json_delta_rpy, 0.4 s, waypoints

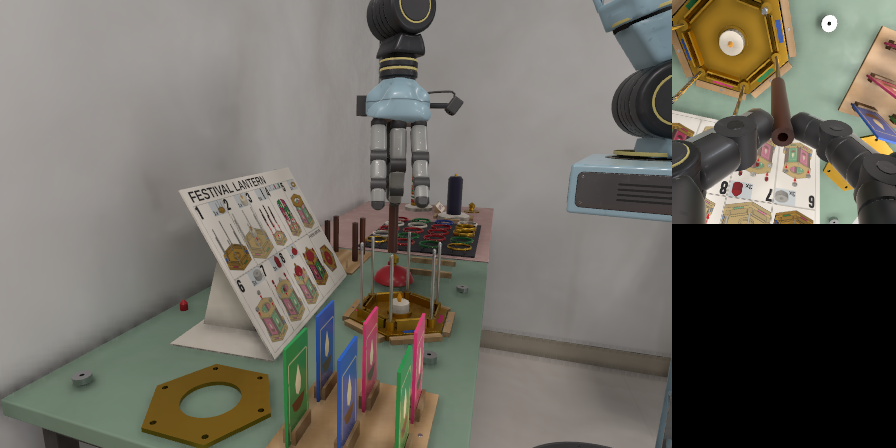R 409 389 257, -2 5 -100, -51 86 5, 9, tips 0 -19 176, 30 108 171, 0 14 178, -30 95 176. Camera 88 1027 357, 55 -81 -21, -82 -57 0

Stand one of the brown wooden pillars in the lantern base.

{"arm": {"position": {"x": -0.3, "y": 0.5, "z": -66.9}, "rotation": {"roll": 0.4, "pitch": 0.1, "yaw": 0.1}, "grip": 0.00, "thumb": {"thumb_x": 0.0, "thumb_y": 10.8, "thumb_z": -3.9}, "index": {"index_x": 0.0, "index_y": 0.5, "index_z": -0.8}, "middle": {"middle_x": 0.0, "middle_y": -17.4, "middle_z": -7.0}, "ring": {"ring_x": 0.0, "ring_y": -0.4, "ring_z": 0.2}}}
